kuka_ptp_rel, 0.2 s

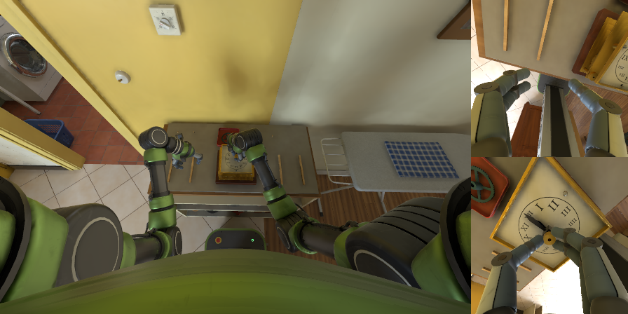R joints -24 5 100 13 -68 160, 504 -3 165, -1 -1 -100, -73 -69 1, 11, tips 0 -17 144, 12 11 146, -12 11 146. L joints 10 -3 117 42 -108 106, 439 210 214, 0 0 -100, 18 -98 0, 60, tips 0 39 146, 12 -38 147, -12 -38 146. Torso joints 817. Base. Head 0 63. Camera 96 1 953, 45 0 -89, 0 -100 0

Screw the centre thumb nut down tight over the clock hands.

R: PTP_REL {A1 2.02, A2 0.78, A3 -1.03, A4 9.48, A5 -3.29, A6 -14.65}
R: GRIP(14.0)
R: SET_thumb({thumb_x 0.0, thumb_y -3.4, thumb_z 0.3})
R: SET_index({index_x 0.0, index_y 3.3, index_z 0.4})
R: SET_middle({middle_x 0.0, middle_y 3.3, middle_z 0.7})
L: PTP_REL {A1 0.00, A2 0.05, A3 -0.07, A4 0.00, A5 0.01, A6 -0.01}
